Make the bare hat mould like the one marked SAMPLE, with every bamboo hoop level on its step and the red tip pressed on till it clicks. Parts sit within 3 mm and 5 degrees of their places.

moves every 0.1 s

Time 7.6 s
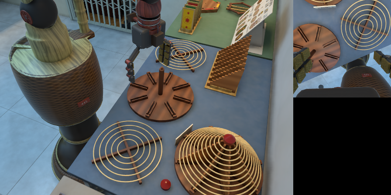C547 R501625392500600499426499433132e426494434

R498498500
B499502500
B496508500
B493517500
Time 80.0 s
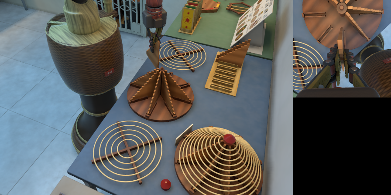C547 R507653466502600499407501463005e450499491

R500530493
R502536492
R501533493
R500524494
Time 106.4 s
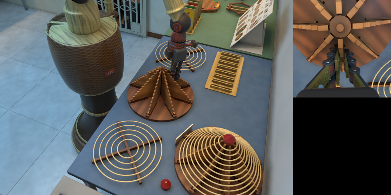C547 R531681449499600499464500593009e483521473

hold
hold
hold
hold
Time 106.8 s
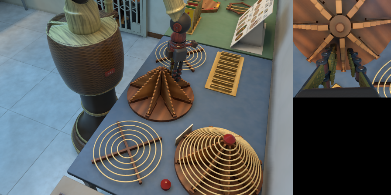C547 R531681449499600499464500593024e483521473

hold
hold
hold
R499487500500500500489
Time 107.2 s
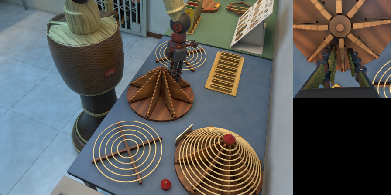C547 R531680449499600499464500593024e483521473

R499474500
R499460500
R498457502
R502464505501499500500
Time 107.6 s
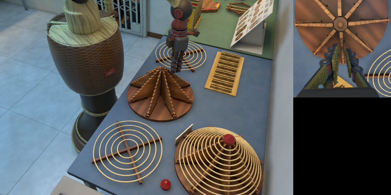C547 R531665450499600499464501593013e475513477

R508479511501498500500
R519491522501495501500
R529496532500492501500
R535498540500491500500
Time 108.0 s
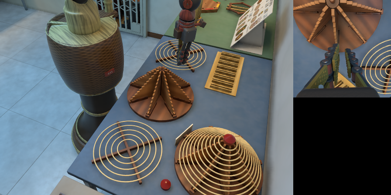C547 R540662460498600499456500590013e476512482

R536499544500491499500
R536498545501490499500
R537498544501490499500
R538498543501490499500
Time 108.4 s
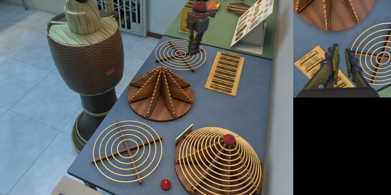C547 R556662478499600499444500583013e485515490

R537500543501490499500
R537504543501490499500
R534512541501491499500
R528527533501493499500
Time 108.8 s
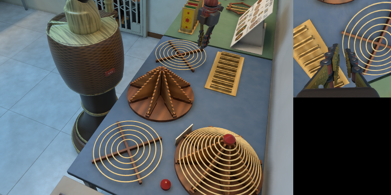C547 R572666495499600499433500575013e495522499

R519540523501495499500
R509550511501497499500
R503552504
R498544500
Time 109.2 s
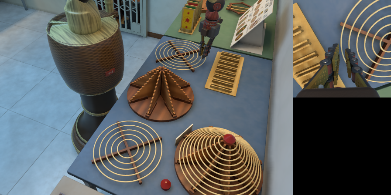C547 R576686500498600499431499572013e506535502

R498530499
R498514499
hold
hold
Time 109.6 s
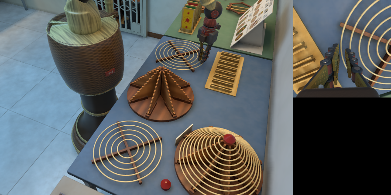C547 R576692500499600500431500572013e510541501

hold
R500505499
R502510499
R502513499499500499500
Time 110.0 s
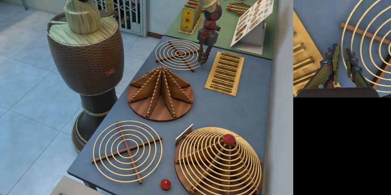C547 R577696500500600500431500572013e511543501

R501512499
R498511500
R498509500
R500504500
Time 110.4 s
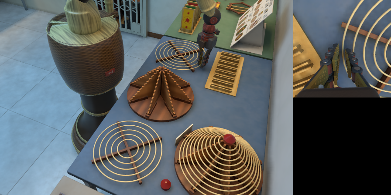C547 R577701499500600499431501572013e513546501

hold
hold
R498498500500500500487
hold
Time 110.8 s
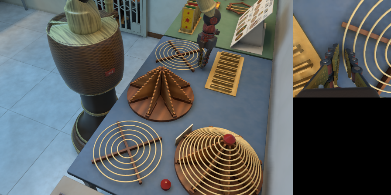C547 R577701499500600499431501572013e513547501

hold
hold
hold
hold
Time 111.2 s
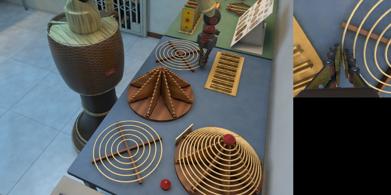C547 R577701499500600499431501572004e513547501

hold
hold
hold
hold
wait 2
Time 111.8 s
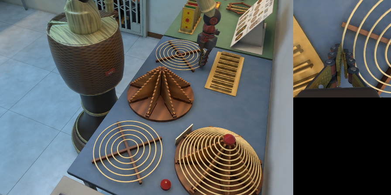C547 R577701499500600499431501572003e513547501

R499488499
R498477497
R496465493
R492461489
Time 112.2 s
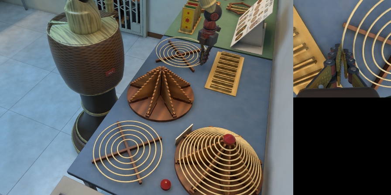C547 R576693498501600499431501572003e510541501

R491456482
R489453476
R488451473
R488451473
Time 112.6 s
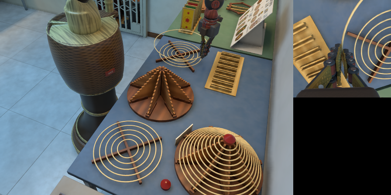C547 R573675489501600499431501572003e500528496

R487451473
R487453471500500501500
R485458467
R482465461
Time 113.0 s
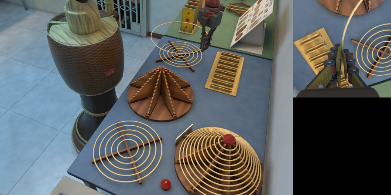C547 R568656477501600499431501572003e489517491

R480474455500500501500
R479483451
R478491450500500501500
R478496451
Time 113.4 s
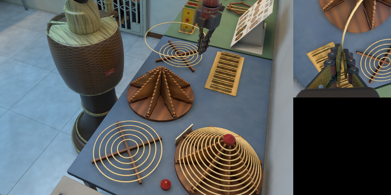C547 R560649457500600500431500572003e482513483

R480498457
R484501464
R488509473
R490519479
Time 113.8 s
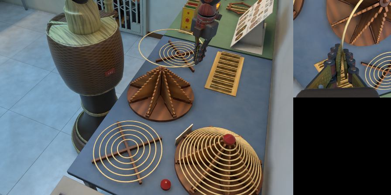C547 R553650442500600500431500572003e480513476

R490529480
R489534478
R488535476
R488535475
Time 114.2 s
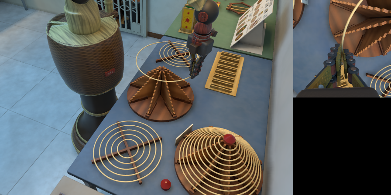C547 R550664433499600500430499572003e484520469

R488534476
R488534476
R488535477
R489534477
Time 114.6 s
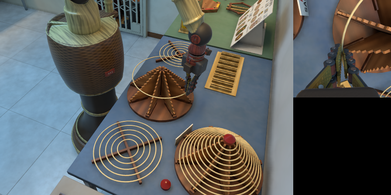C547 R545679423499600500431499572003e488529460

R491528481
R493520486
R495509492
hold
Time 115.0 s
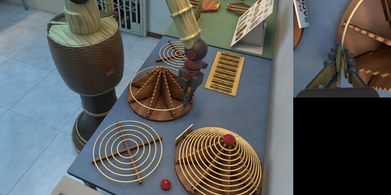C547 R543689417500600500430500572003e490536454

hold
hold
hold
hold
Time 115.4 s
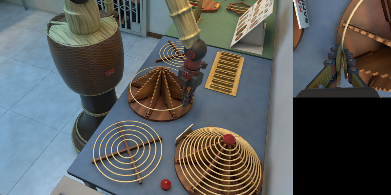C547 R542689417500600500430500572003e490536454

R498503501
R498508501501501500500
R498511501
R499509500
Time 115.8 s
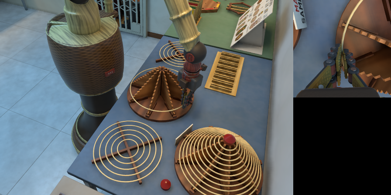C547 R542692417499600501431499572003e491538453

R498508500
R498507500
R498504500
Re510502495
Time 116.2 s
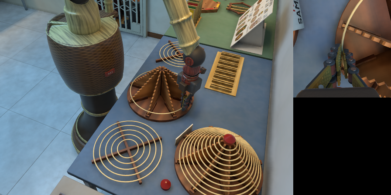C547 R542696417499600501431499572003e492541452

hold
hold
hold
R499498501500500500510
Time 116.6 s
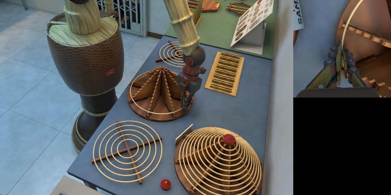C547 R542696417499600501431499572003e493540452

R499498501500500500507
hold
hold
hold
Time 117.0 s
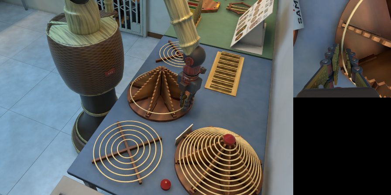C547 R542696417499600501431499572016e493540452

hold
hold
hold
R498487500
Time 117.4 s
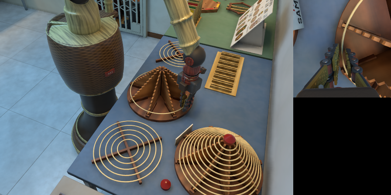C547 R542696417499600501431499572013e493540452

R498474499500499500500
R497462494
R492462488500498500500
R487472476500496500500
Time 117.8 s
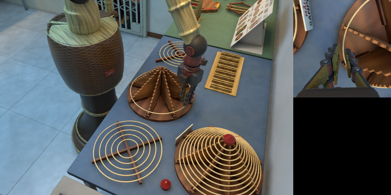C547 R540682414500600500429500571013e488532454

R482486465500494500500
R478495455501492500500
R475498449500491500500
R473498447500491500500
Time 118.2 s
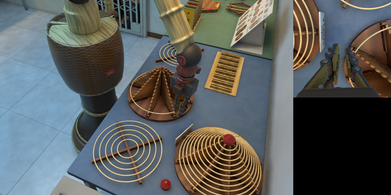C547 R531680394500600501422499562013e482532445

R473498448499491500500
R473498448499491500500
R473499448499490500500
R474499448499490500500
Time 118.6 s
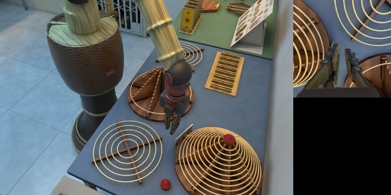C547 R521680373500600501414499551013e476536434

R474503449499491500500
R476513453499492500500
R479524460499493500500
R486528474499495500500
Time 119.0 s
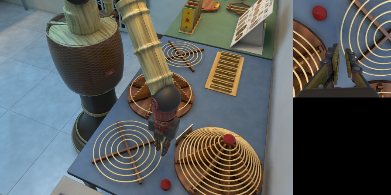C547 R512687354500600501409499541013e471546422

R493524486
R498513496
R499503501
hold
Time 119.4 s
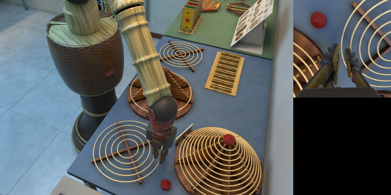C547 R511692352500600501408500540013e471552419

hold
hold
hold
R500499501
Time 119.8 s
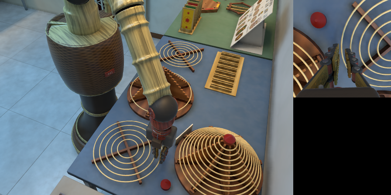C547 R511693352500600500408500540013e471552419

R501499502
hold
hold
hold
R500504501499499500500
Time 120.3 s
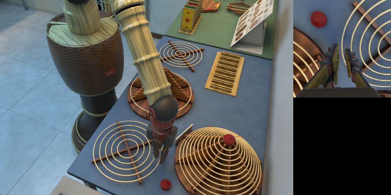C547 R511693352500600500408500540013e472552419

R501509501
R501513501499500500500
R501512500
R500511501
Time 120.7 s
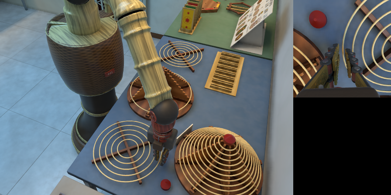C547 R512698352500600499408500540013e473555418

R499509501
R499504501
hold
hold
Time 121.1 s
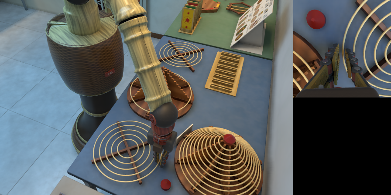C547 R512701352500600499408500540013e473557418

R499498502500500501487
hold
R500499501
hold
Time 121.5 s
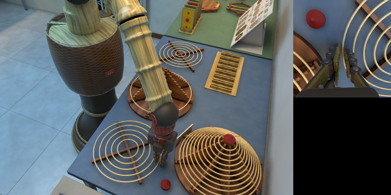C547 R512701352499600499408499540007e473557418

hold
hold
hold
hold
